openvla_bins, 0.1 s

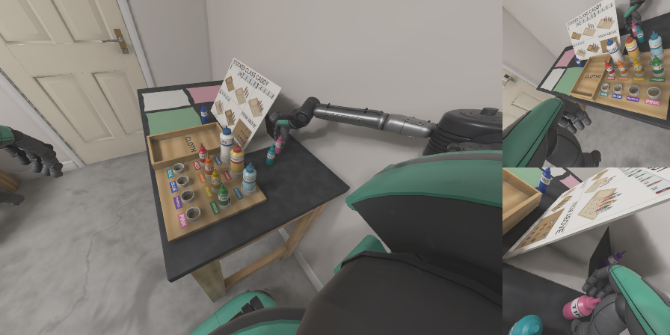R 122 -111 721, -6 70 71, -25 -70 67, 46, tips 15 16 124, 21 78 125, 4 78 125, -13 79 122, -28 80 110. L -363 25 278, -7 69 72, -18 70 -69, 42, tips 15 -18 125, 22 -75 126, 4 -75 125, -12 -75 122, -28 -78 109. Base. Head -35 40. Camera 486, 7 -70 -71

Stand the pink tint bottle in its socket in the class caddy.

128 128 128 128 128 128 121 128 129 128 128 128 128 128 127 128 128 127 128 128 128 128 128 128 128 128 128 128 111 128 128 128 128 128 128 128 128 128 128 128 128 128 128 128 128 128 128 128 128
